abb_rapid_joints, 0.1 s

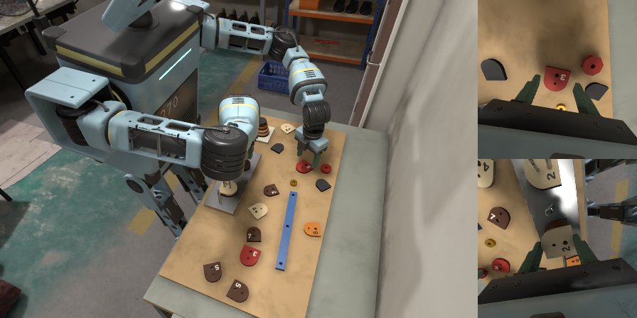R joints 97 0 -109 109 -99 73 -158, 265 61 100, 0 0 -100, -100 1 0, 59. L joints 88 29 -100 85 81 -73 -64, 489 150 59, 0 0 -100, 84 -54 0, 65. Torso joints 508. Base. Camera 546 -603 840, -27 62 -73, 93 37 -4
T_ROB_R: MoveAbsJ [96.9,-0.3,-109.2,109.1,-99.4,72.8,-158.4], vmax, fine, tool0;
T_ROB_R: g_MoveTo 58.8;
T_ROB_L: MoveAbsJ [87.7,28.5,-100.2,84.7,80.6,-73.2,-64.3], vmax, fine, tool0;
T_ROB_L: g_MoveTo 64.8;
Set_torso [507.9];
Set_base [0.0,0.0,0.0];

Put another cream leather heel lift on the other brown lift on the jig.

T_ROB_R: MoveAbsJ [96.5,-0.3,-109.5,108.9,-99.8,72.6,-158.4], vmax, fine, tool0;
T_ROB_R: g_MoveTo 49.9;
Set_base [-0.1,0.0,0.0];
